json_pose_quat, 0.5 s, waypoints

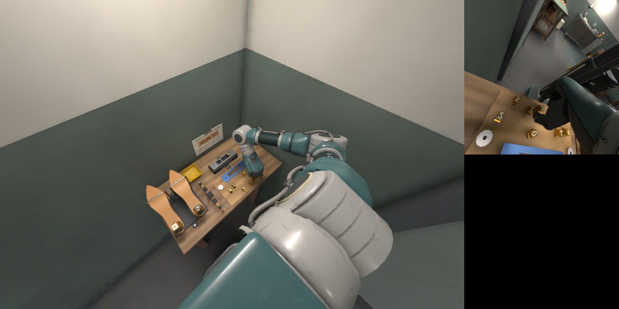R 309 -389 879, 1 0 -100, -98 18 -1, 13, tips 15 27 124, 15 66 125, 7 44 74, -10 41 66, -22 39 60. Base. Head -42 55. Camera 106 -54 1580, 42 -38 -82, -67 -74 0
{"arm": {"position": [0.309, -0.389, 0.879], "rotation": [0.002, -0.640, 0.768, -0.002], "gripper": 0.013, "thumb": [0.015, 0.027, 0.124], "index": [0.015, 0.066, 0.125], "middle": [0.007, 0.044, 0.074], "ring": [-0.010, 0.041, 0.066], "little": [-0.022, 0.039, 0.060]}, "base": [0.000, 0.000, 0.000], "head": [-0.734, 0.961]}

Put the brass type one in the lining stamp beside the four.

{"arm": {"position": [0.303, -0.388, 0.839], "rotation": [0.000, -0.665, 0.747, -0.002], "index": [0.014, 0.066, 0.126], "ring": [-0.010, 0.040, 0.065], "little": [-0.021, 0.039, 0.060]}}
